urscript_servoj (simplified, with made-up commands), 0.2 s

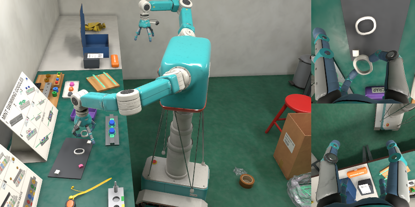R joints 116 104 -98 118 -67 94 170, 346 -419 255, -1 0 -100, 69 72 -1, 126, tips 0 -73 123, 72 0 123, 0 72 123, -72 0 123. L joints 72 83 -82 96 -84 73 76, 456 456 56, 0 1 -100, 66 75 1, 38, tips 0 25 111, 94 0 110, 0 -26 111, -94 0 110. Torso joints 391. Base. Camera -75 1558 1043, 13 -82 -55, -98 -19 4
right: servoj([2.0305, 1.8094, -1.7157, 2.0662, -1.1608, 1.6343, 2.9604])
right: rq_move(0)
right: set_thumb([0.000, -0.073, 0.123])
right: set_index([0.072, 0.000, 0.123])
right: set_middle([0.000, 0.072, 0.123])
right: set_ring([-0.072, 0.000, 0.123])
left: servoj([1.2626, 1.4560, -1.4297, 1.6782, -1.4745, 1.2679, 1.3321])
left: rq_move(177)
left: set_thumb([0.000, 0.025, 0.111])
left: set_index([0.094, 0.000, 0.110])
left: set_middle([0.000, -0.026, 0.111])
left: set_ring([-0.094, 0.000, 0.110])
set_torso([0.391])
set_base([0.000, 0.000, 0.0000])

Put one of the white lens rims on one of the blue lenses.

left: servoj([1.2599, 1.5231, -1.4207, 1.8869, -1.4999, 1.2617, 1.4526])
left: rq_move(208)
left: set_thumb([0.000, 0.023, 0.111])
left: set_index([0.096, 0.000, 0.109])
left: set_middle([0.000, -0.022, 0.109])
